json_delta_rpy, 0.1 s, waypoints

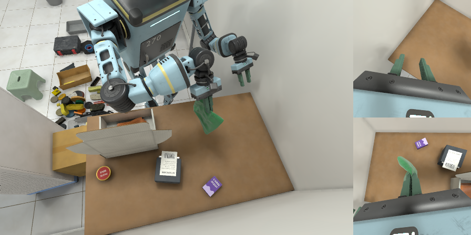R 564 -132 299, 55 -13 -83, -23 -97 0, 3. L 547 239 143, 70 -11 -70, -16 -99 -1, 40. Base. Camera 699 -468 901, -29 32 -90, 67 74 4

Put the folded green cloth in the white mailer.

{"right": {"position": {"x": -45.0, "y": -48.2, "z": 5.2}, "rotation": {"roll": 0.7, "pitch": 3.6, "yaw": -5.0}, "grip": 0.00}, "left": {"position": {"x": -0.1, "y": -0.4, "z": 0.1}, "rotation": {"roll": 0.0, "pitch": 0.2, "yaw": 0.1}}, "base": {"forward": 0.3, "left": 0.0, "turn_left": 0.0}}
